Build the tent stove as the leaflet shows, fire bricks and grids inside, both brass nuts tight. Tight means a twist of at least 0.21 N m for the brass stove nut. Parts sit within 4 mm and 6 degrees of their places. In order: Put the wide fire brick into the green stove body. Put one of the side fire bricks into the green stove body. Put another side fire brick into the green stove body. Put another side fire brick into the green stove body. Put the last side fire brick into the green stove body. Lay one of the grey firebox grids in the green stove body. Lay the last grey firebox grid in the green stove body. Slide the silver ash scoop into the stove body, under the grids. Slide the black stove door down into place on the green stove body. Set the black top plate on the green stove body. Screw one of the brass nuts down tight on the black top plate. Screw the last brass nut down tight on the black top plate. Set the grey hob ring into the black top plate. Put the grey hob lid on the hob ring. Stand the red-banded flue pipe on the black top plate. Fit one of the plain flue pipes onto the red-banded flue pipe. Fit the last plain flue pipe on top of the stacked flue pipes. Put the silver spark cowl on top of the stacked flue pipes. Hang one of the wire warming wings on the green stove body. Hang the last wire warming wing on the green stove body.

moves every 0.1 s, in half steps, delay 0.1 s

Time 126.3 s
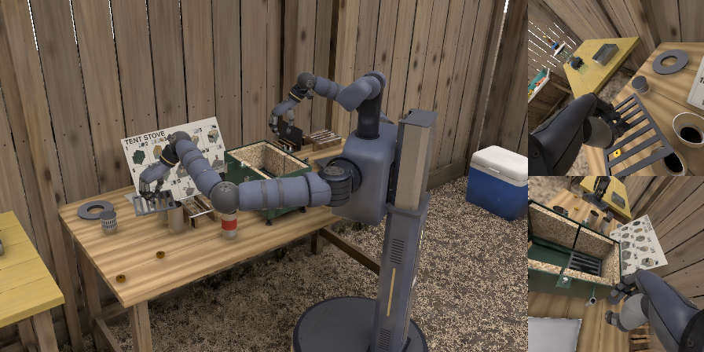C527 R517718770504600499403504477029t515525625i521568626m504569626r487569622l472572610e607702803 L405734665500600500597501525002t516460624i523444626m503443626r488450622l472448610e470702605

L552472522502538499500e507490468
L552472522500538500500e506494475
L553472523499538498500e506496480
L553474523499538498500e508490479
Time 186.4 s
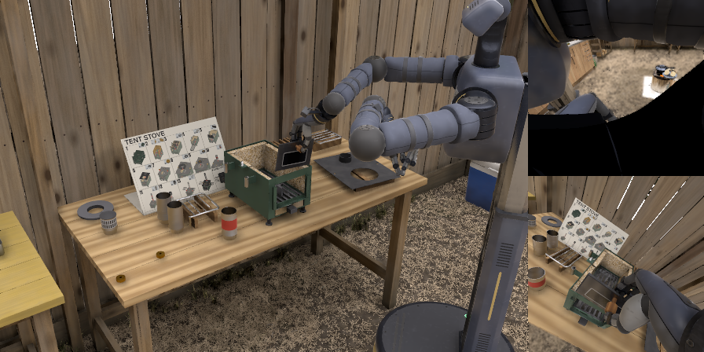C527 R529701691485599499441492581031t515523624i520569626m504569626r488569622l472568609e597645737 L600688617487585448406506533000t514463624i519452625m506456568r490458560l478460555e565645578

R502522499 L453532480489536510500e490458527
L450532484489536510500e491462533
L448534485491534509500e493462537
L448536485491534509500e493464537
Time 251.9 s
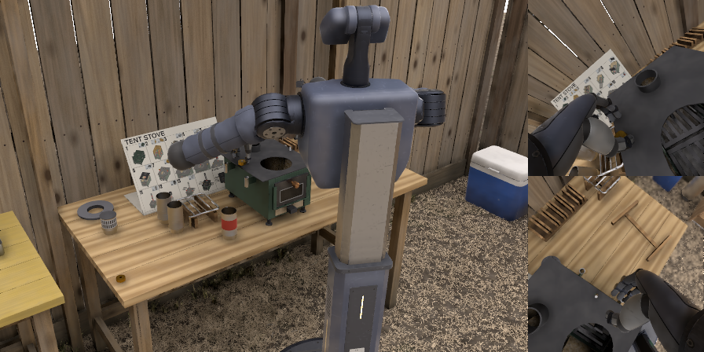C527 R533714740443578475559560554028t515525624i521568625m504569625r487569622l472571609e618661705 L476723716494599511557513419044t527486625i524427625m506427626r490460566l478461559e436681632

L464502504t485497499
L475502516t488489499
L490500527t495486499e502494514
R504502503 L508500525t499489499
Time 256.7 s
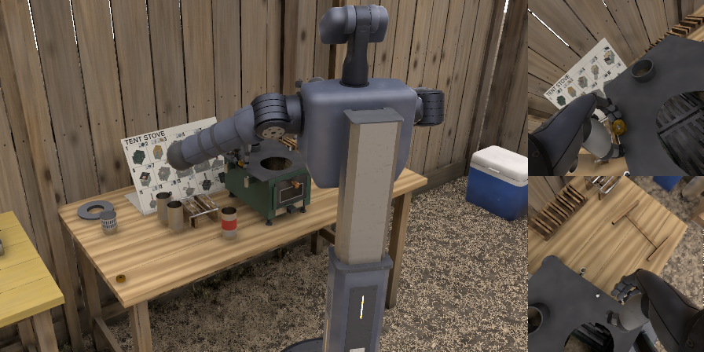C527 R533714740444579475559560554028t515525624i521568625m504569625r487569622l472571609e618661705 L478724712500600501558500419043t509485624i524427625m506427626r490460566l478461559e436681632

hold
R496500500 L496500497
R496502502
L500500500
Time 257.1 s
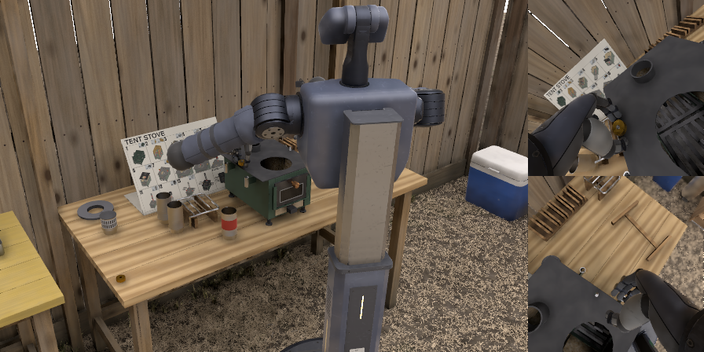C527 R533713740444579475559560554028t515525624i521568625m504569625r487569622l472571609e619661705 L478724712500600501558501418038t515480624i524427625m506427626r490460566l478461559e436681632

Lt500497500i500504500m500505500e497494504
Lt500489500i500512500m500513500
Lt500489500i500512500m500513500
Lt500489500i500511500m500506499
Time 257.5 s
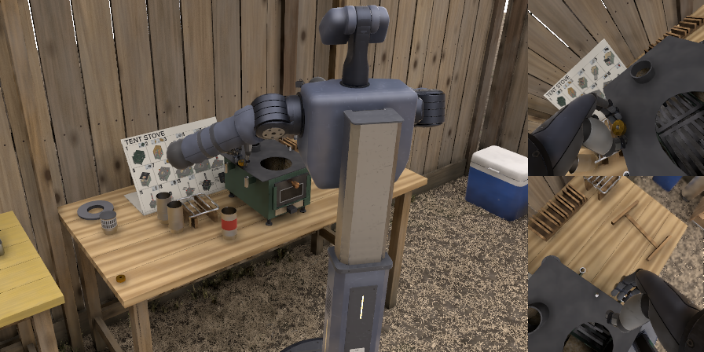C527 R533713740444579475559560554028t515525624i521568625m504569625r487569622l472571609e618661705 L478724712500600501558501418025t515474624i524434626m506435626r490460566l478461559e436680633

Lt501494499i499503499m500504498r500500499
Lt502479493i498509496m499510495r500500497l501500498
Lt504466486i497516493m499517492
Lt505464484i497518493m499518491r500500497l501499497
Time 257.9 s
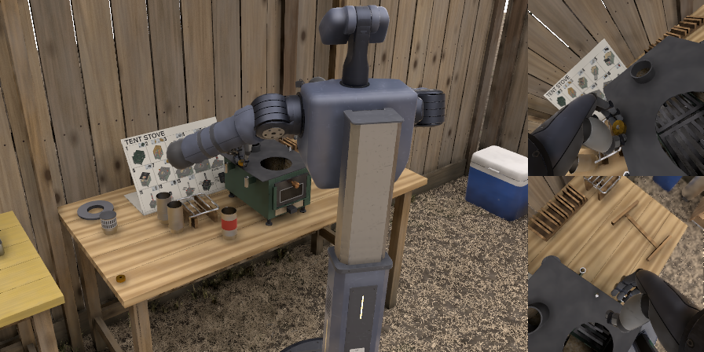C527 R533713740444579475559560554028t515525624i521568625m504569625r487569622l472571609e618661705 L478724712500600501558501418021t514472625i524436626m506436626r490460565l479461558e436680633

L500500500500502500500t505463483i497520492m499521490r500500497
L500500500500514500500r500500497l501500498
L498500501500526500500r500500497l500500498
L500498500500534500500i495519493r500500497l500500498
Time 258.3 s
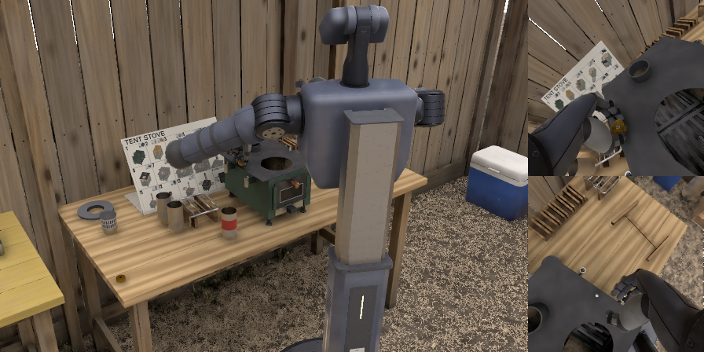C527 R533713740444579475559560554028t515525624i521568625m504569625r487569622l472571609e618661705 L478724712500600501552501415019t515471624i526437625m507437625r490460561l479460555e435679632

L500498500500534500500
L501500502500534500500m499519491r500499497l500499498
L503500501500534500500
L503498501500536500500
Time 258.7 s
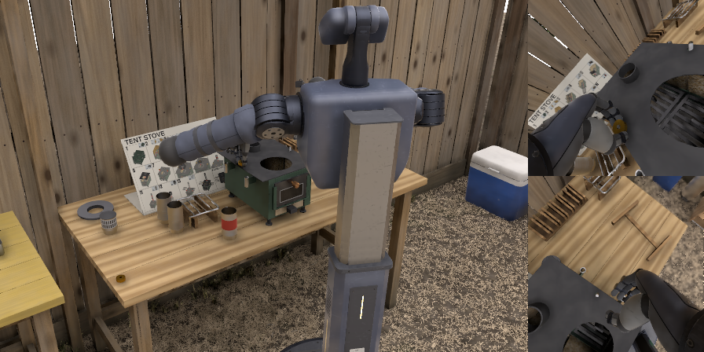C527 R533713740444579475559560554028t515525624i521568625m504569625r487569622l472571609e618661705 L477724712500600500529500404019t521472624i523436625m507439625r490459558l478459553e431675627

L504500500500536500500t496464483i497521492m498516492r500499498l500499498
L506500499500536500500
L506498499500536500500t493464484m498515493r500499499
L504498500502536499500
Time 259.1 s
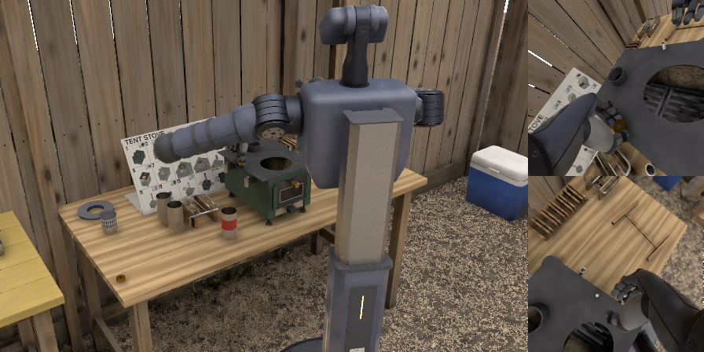C527 R532714740444579475559560554028t515525624i521568625m504569625r487569622l472571609e618661705 L477724712499600500503500400018t524471624i522436626m506440625r490458556l478458551e428671624

L504498500501536497500t491465484i499522492r500499500
L504500498499536498500
L504500498498534501500t490465484
L502498499500520500500
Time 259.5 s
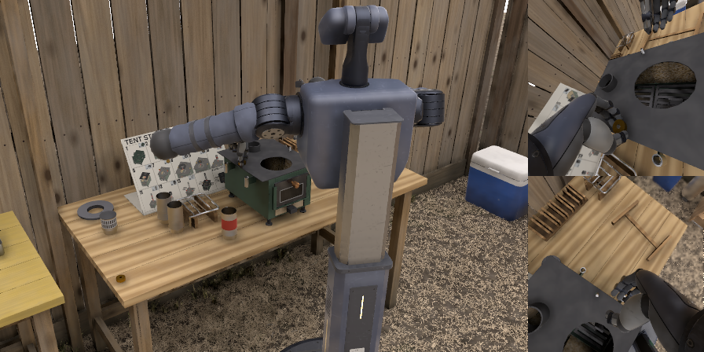C527 R533713740444579475559560554028t515525624i521568625m504569625r487569622l472571609e618661705 L478724712500600501478501403018t520471624i524436626m504439625r490457556l478458551e426667622

L502500499500508500500
L500500500
Lt493464484i496520493m501517492
hold
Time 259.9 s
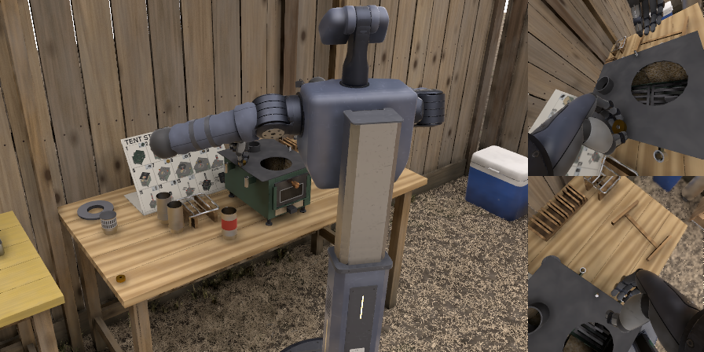C527 R533713740444579475559560554028t515525624i521568625m504569625r487569622l472571609e618661705 L478724712500600501472501404018t518471624i525437626m504439626r490457556l478458551e426666622

hold
Lt493465484i497519492
hold
Lt494466485i498518493m500516492
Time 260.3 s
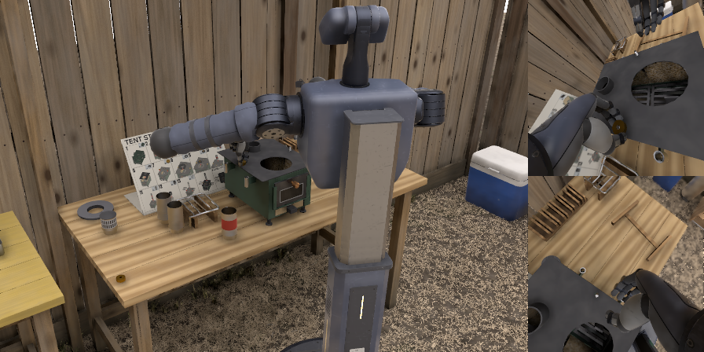C527 R533713740444579475559560554028t515525624i521568625m504569625r487569622l472571609e618661705 L478724712500600501472501404019t516472624i524437626m506438626r490457556l478458551e426666622

L500500500500502500500
L500500500500512500500
L500498500500526500500
L500498500500532500500e495484504
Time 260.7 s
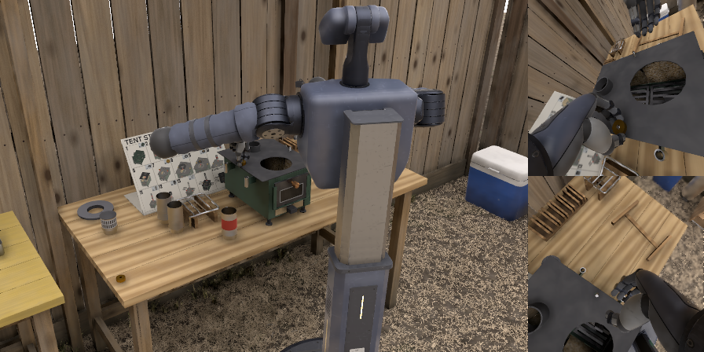C527 R533713740444579475559560554028t515525624i521568625m504569625r487569622l472571609e618661705 L478724712500600501467501406019t513471624i526437625m506438626r490457556l478458551e426666622

L500500500500534500500
L502500499500534500500
L504500498500534500500t503469487
L504498494498532501500t516480492
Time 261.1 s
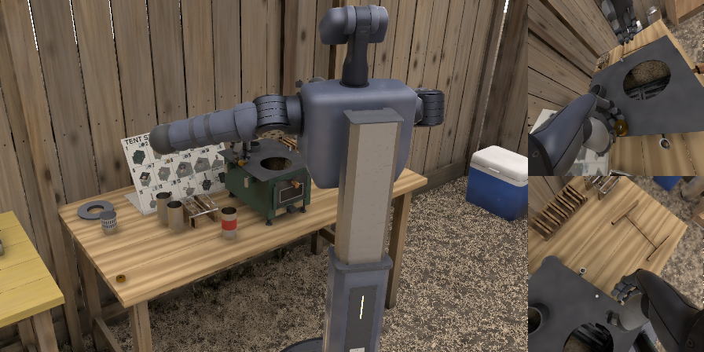C527 R533714740444579475559560554028t515525624i521568625m504569625r487569622l472571609e618661705 L478724713500600501445501416000t502451616i526439625m507443624r490457556l478458551e425663623

L501498488498530501500t514493499i496516495m499514494
L498500487497520499500t512494500i496515495m498513495
Lt512495500m498512495
Lt511499501i497513495m498510495
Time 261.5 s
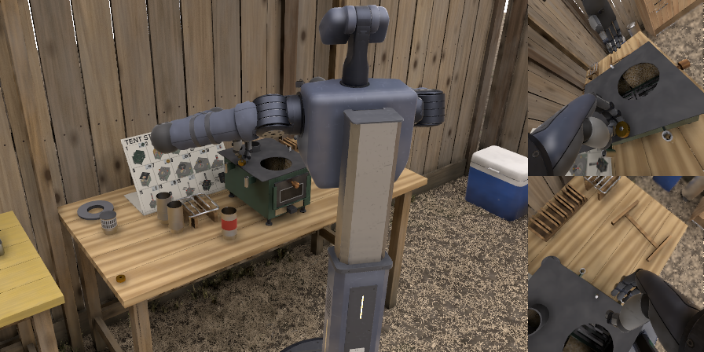C527 R533714741444579475559560554028t515525624i521568625m504569625r487569622l472571609e618661705 L478724714500600501431501427000t505448616i525441626m506444625r490457556l478458551e426664626

L498502486498502501500t511505503i498510497m500508496
Lt510509505i498508498m499506497
L498504486t510511506i498507498m499504498
L500502487t506512506i498506498
L500490487t505515506i499502499m500500499r500500502l500501501
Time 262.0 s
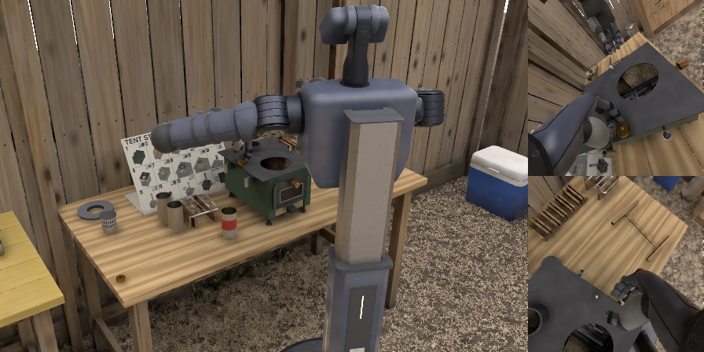C527 R533714741444579475559560554028t515525624i521568625m504569625r487569622l472571609e618661705 L478723714500600502431501428000t505449617i524440626m506443626r490457556l478458551e426664626

L498478486t504522506i500494499m500491499r500502506l501501503
L498480487498492501500t504526505i500488499m500486499r500502505l501503506
L501490493500482500500t508519503i500488499m500485500r500502507l501502505
L502496499500476500500m500491500l500501503
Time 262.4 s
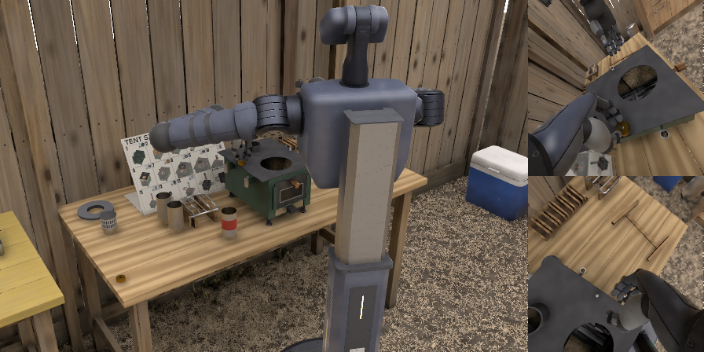C527 R532714740444579475559560554028t515525624i521568625m504569625r487569622l472571609e618661705 L478720712500600501432500426019t508469623i524434625m506435625r490459561l479460554e425662625

L501500502499474498500i500498500m500497500r500500504l500500502
R501500502 L501502502500478500500l500500502
L500502500500482500500
L501512497500488500500l500500502
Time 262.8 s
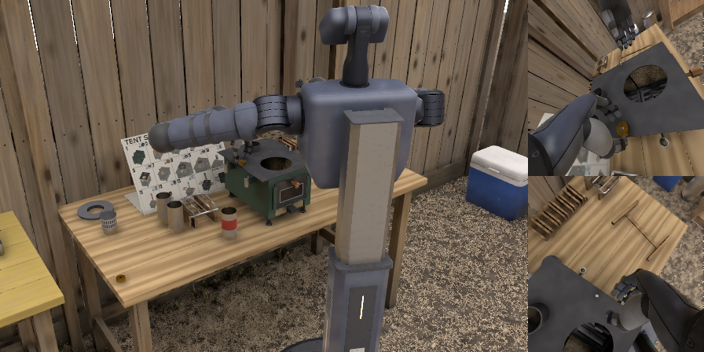C527 R533714740444579475559560554028t515525624i521568625m504569625r487569622l472571609e618661705 L478720712500600501446500416037t515479624i524427625m506427625r490460566l478461558e425662623

L499526498500492500500
L500524500500480500500
L501510502500464500500
L502500499500470500500
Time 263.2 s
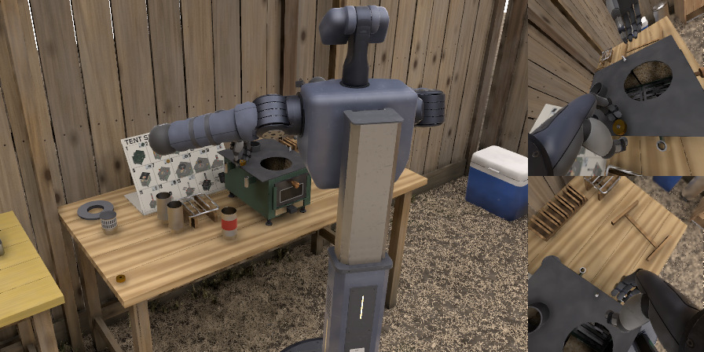C527 R533713740444579475559560554028t515525624i521568625m504569625r487569622l472571609e618661705 L478724712500600500456500410037t515479624i524427625m506427625r490460566l478461560e425664623

hold
hold
L500500500
Lt500498500i500503500m500503500
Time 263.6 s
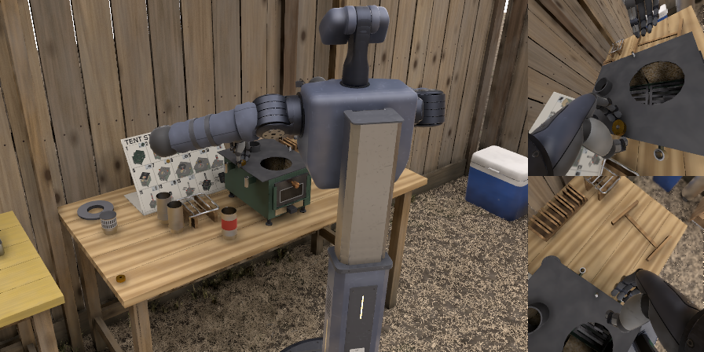C527 R533713740444579475559560554028t515525624i521568625m504569625r487569622l472571609e618661705 L478724712500600501468500405037t515479624i524427625m506427625r490460566l478461560e426665622

Lt500489500i500511500m500511500
Li500512500m500511500
Lt500490500i500512500m500512500
Lt500497499i499503499m500502499
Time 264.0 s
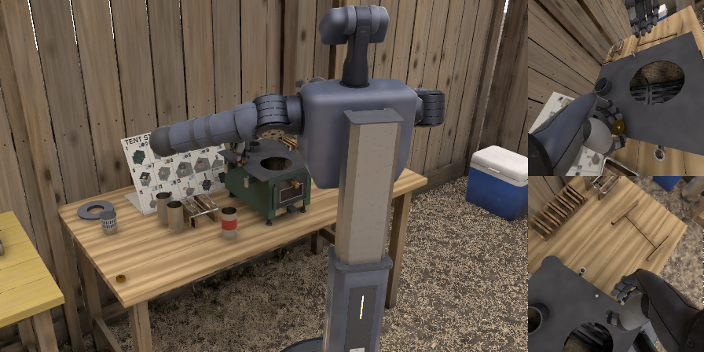C527 R533713740444579475559560554028t515525624i521568625m504569625r487569622l472571609e618661705 L478724712500600500468500405023t515473624i524435626m506435625r490460566l478461560e426665622

Lt502482494i498509496m500507496r500500498l501500498
Lt504468487i497514494m499513493r500500497
Lt505463484i497518493m499516492l501499497
L500498500500502500500i497519493m499517492r500500497
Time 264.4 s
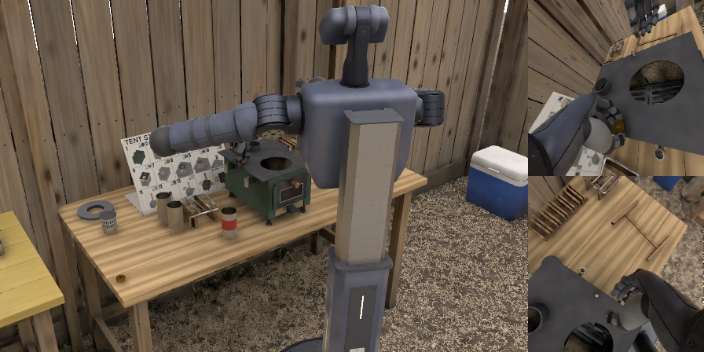C527 R533713740444579475559560554028t515525624i521568625m504569625r487569622l472571609e618661705 L478724712500600500468500405020t515471624i524436625m506436625r490460564l479461558e426665622

R500500500 L499498503500512500500r500500497l501500498
L499498503500524500500r500500497l500500498
L498498501502530499500i496519493r500500497l500500498
L500498500502530499500e498486505
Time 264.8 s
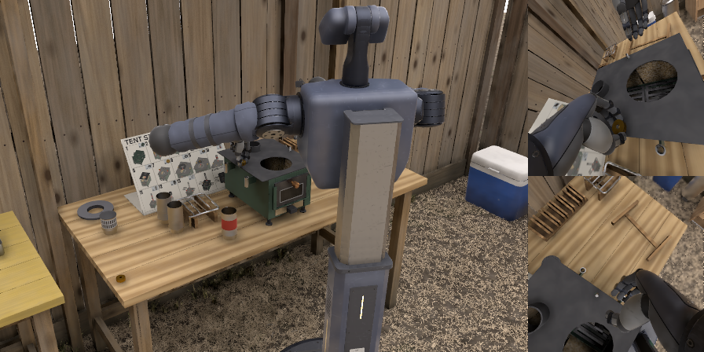C527 R533713740444579475559560554028t515525624i521568625m504569625r487569622l472571609e618661705 L478724712500600500457500410018t517471624i525437625m504438624r490460561l479460555e426664623

L500498500500530500500t501465484r500500497l500499498
L500498500501530502500
L502498499500520500500
L502498499500508500500t497465484i497521491m501514493r499499499l500499498
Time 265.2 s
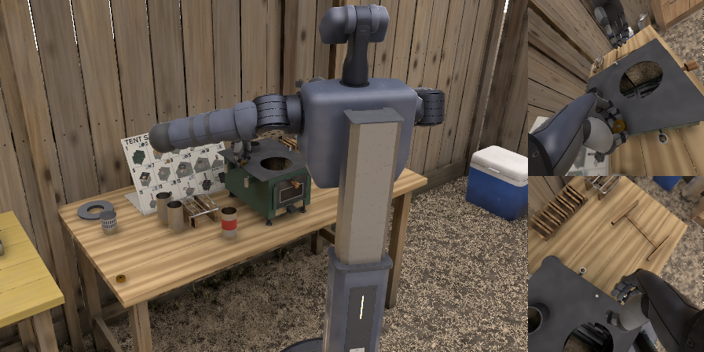C527 R533714740444579475559560554028t515525624i521568625m504569625r487569622l472571609e618661705 L478724712500600501439501421018t520470624i524435626m504439624r491460558l479459553e425662624

hold
Lt495465485i497521492r500499499
hold
Lt495465484r500499499
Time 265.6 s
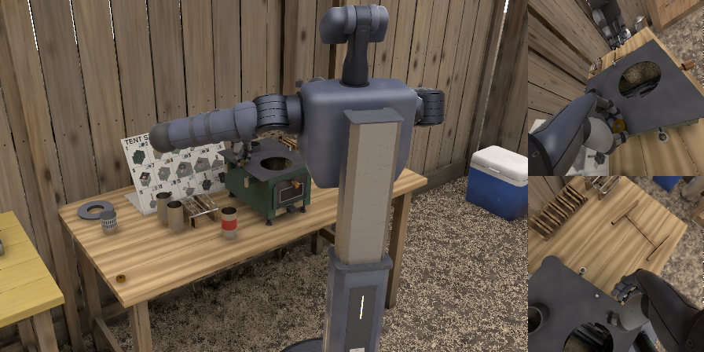C527 R533713740444579475559560554028t515525624i521568625m504569625r487569622l472571609e618661705 L478724712500600501438501422018t520470624i525436625m504439624r490459557l478458551e425662624

hold
L504498498
Lt494465484r500499499
hold
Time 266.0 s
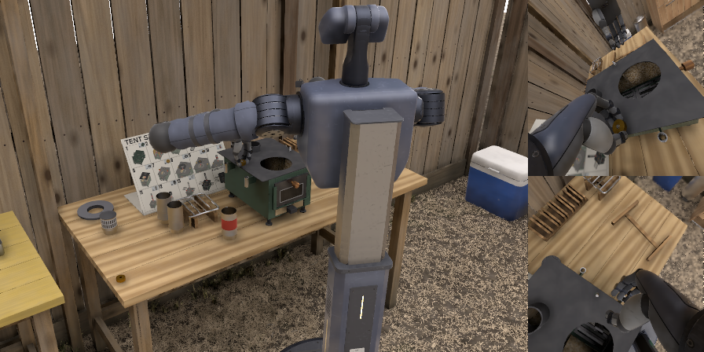C527 R533713740444579475559560554028t515525624i521568625m504569625r487569622l472571609e618661705 L478724712500600501438501422018t519471624i525436625m504439624r490458556l478458551e425662624

hold
L502498499500514500500
L502498499500526500500
L502498499500530500500
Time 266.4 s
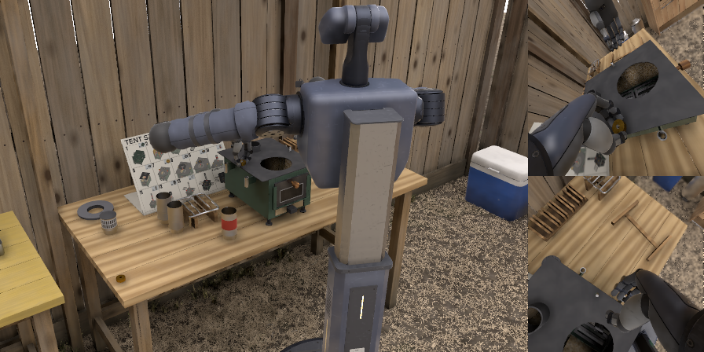C527 R533713740444579475559560554028t515525624i521568625m504569625r487569622l472571609e618661705 L478724712500600501433501425018t518470624i525436625m504438625r490457556l478458551e426662625

L502498499500530500500t494465484
L502498499500532500500
L502498499500530500500
L502498499500520500500t491466484
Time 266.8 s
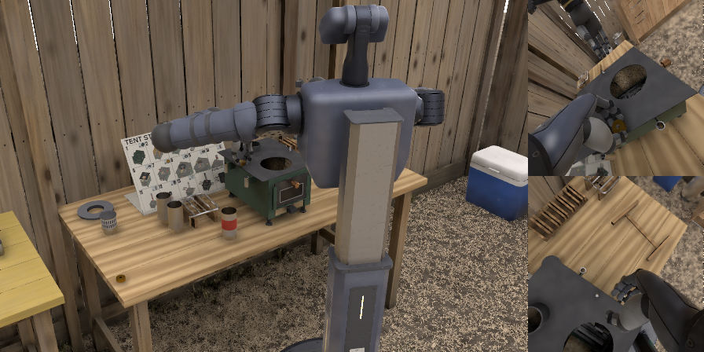C527 R533713740444579475559560554028t515525624i521568625m504569625r487569622l472571609e618661705 L478724712500600501419501441017t520470624i526436625m503438625r490457556l478458551e426663627

hold
hold
hold
Lt489466484m502516492
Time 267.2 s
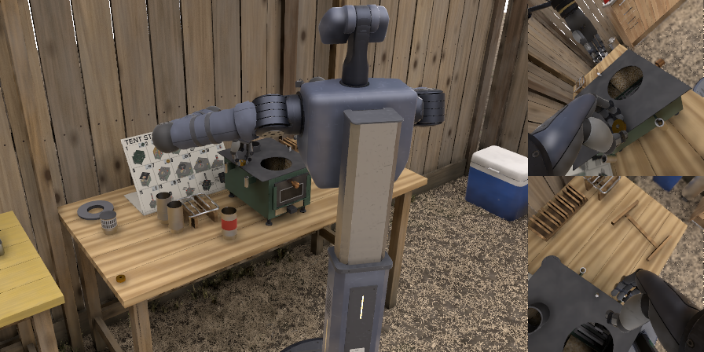C527 R533713740444579475559560554028t515525624i521568625m504569625r487569622l472571609e618661705 L478724712500600501416501445017t520470624i526436625m503438625r490457556l478458551e427664628

hold
hold
hold
hold
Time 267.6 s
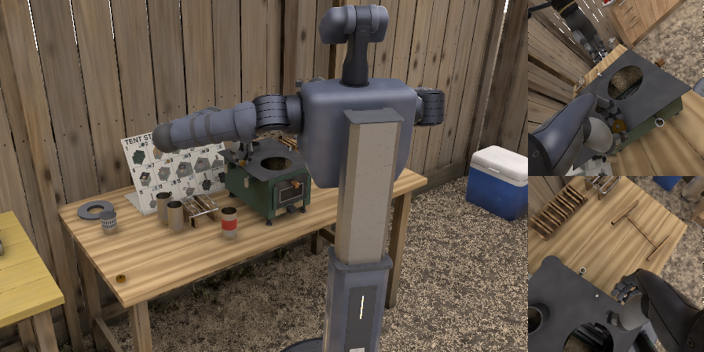C527 R533713740444579475559560554028t515525624i521568625m504569625r487569622l472571609e618661705 L478724712500600501416501445018t519470624i526436625m504438625r490457556l478458551e427664628

hold
hold
hold
hold
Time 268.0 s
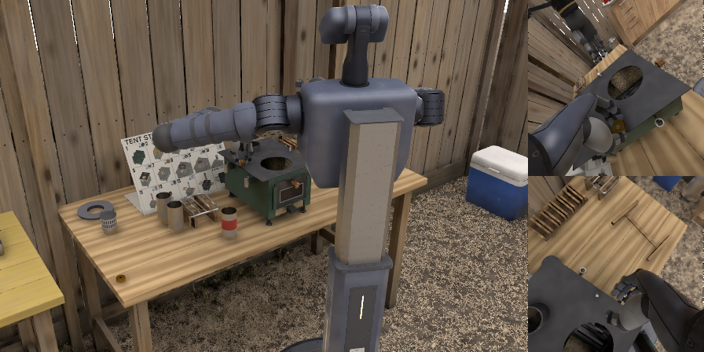C527 R533713740444579475559560554028t515525624i521568625m504569625r487569622l472571609e618661705 L478724712500600501416501445018t518470624i526437625m504437625r490457556l478458551e427664628

R521500501503496496500 L502498499500488500500t491471488i495517494m501514494
R545500505507492492500 L502498499500474500500t495487496i498507498m501506498
R570498507510488489500 L502498499500470500500t501500500i500499500m500500499
R585498511513486485500e560482496 L501498502500472500500t502501500i501498500m500499500
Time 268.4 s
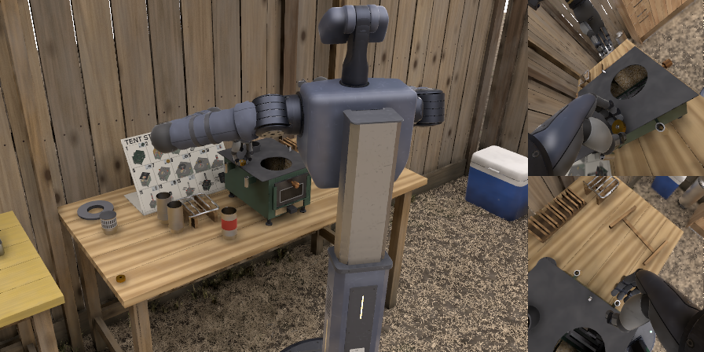C527 R539714741448582475559556558028t515525624i521568625m504569625r487569622l472571609e622660705 L478724711500600501424501435020t516471624i526436625m504436625r490457556l478458551e426663627

R595500513514482482500e569478492 L501498502500482500500t502502500i500497500m500498500
R598500511514482482500e572476488 L500494500t501503500i500496500m500497500
R600500510514482482500e569484483 L499476498t500509500i499491500m500490500r500500503l500501503
R601498512516482482500e569484478 L491460500501500502500t498508500m501492500r500501503
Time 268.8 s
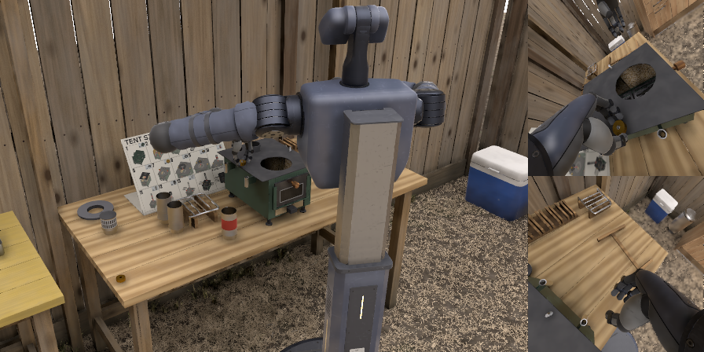C527 R560714744461590479557541571028t515525624i521568625m504569625r487569622l472571609e636656703 L478723712501600501431501427027t518475624i526432625m504433625r490457556l478458551e426663625

R601498512516482482500e569484474 L461464505501494502500t498505500i498495500r500502507l500502506
R600500510516482482500e568486470 L425480509498490501500m502499500r500501504
R600500510515482480500e565482469 L400498510500488500500l500500503
R600500510513482481500 L393510504500486500500r500500502l501500502
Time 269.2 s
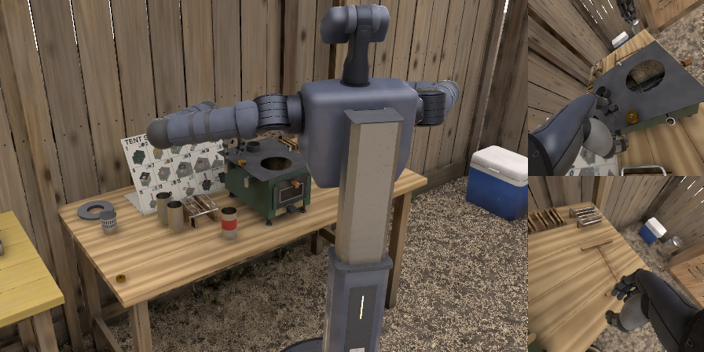C527 R583714747476596486551525582028t515525624i521568625m504569625r487569622l472571609e651653698 L467717713500600501435500424040t516481625i524426625m506426625r490459562l478461557e424659622

R598500511514482482500 L394522491500484500500t499499500
R598500511516482482500 L398526480500484500500r500500502
R595502508514484482500 L401530469500486500500r500500502l500500501
R583500507513486485500e547486460 L400532467500486500500e494480469
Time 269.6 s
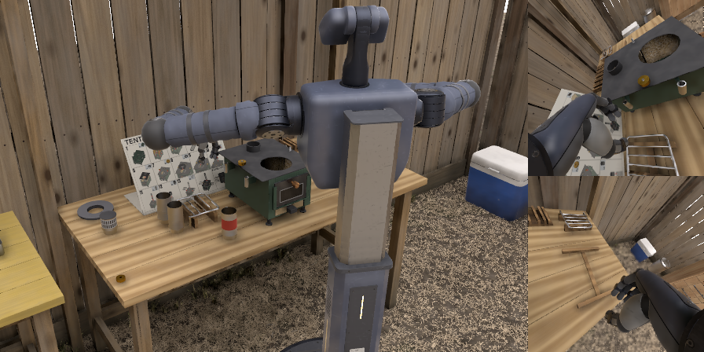C527 R605714750492599494542509590028t515525624i521568625m504569625r487569622l472571609e665650689 L444721710500600501444501417040t515481625i524426625m506426625r490459564l479461559e422656616

R563500506510488489500 L401534465500486500500
R543500506507492492500 L401532463500486500500r500501501
R523502502 L404532457500486500500
L408532451501484502500
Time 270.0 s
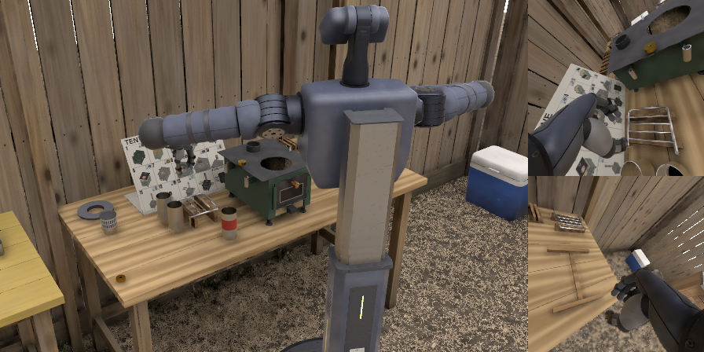C527 R617714751499600501535500594028t515525624i521568625m504569625r487569622l472571609e673648682 L423728702501600501453501412040t515481625i524426625m506426625r490460566l479461559e421653610

L414532444499484503500
L417532437498486501500
L423532430500486500500
L429532425500486500500
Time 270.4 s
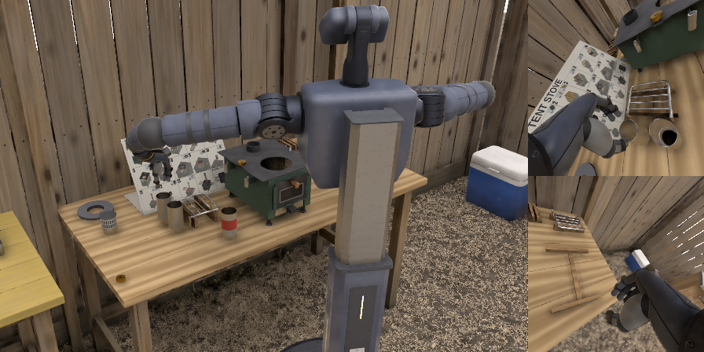C527 R617714751499600501535500594028t515525624i521568625m504569625r487569622l472571609e674648681 L405735689500600500463500407040t515481625i524426625m506426625r490460566l479461559e421651605

L434532421500486500500
L443530421500486500500
L461522441500490500500
L479512466500494500500
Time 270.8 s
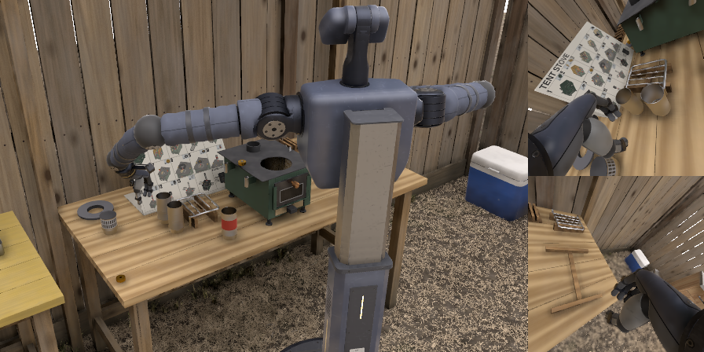C527 R617714751499600501535500593028t515525624i521568625m504569625r487569622l472571609e674648682 L391742672500600501473501404040t515481625i524426625m506426625r490460566l479461559e421648600

L490508478498496501500
L491506480498496501500
L490506478
L490506478500496500500
